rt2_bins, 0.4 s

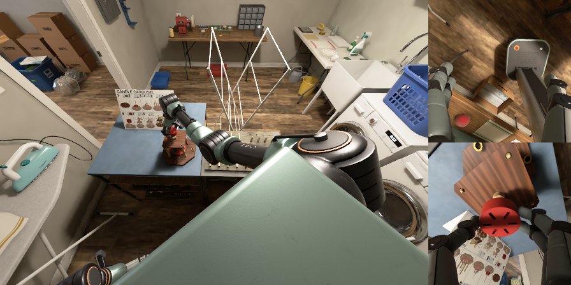R 685 -175 1037, 22 9 -97, -36 93 0, 51, tips 0 -34 145, 12 33 146, -12 34 147. L 225 256 1011, 0 4 -100, -3 -100 -4, 126, tips 0 75 145, 12 -74 147, -12 -74 147. Base. Camera 110 -44 1684, 45 -35 -82, -61 -79 0

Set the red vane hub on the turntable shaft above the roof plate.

0 128 128 124 128 128 128 183 128 128 128 128 128 128 128 128 128 128 128 128 128 128 128 0 128 128 128 128 128 128 128 128 128 128 128 128
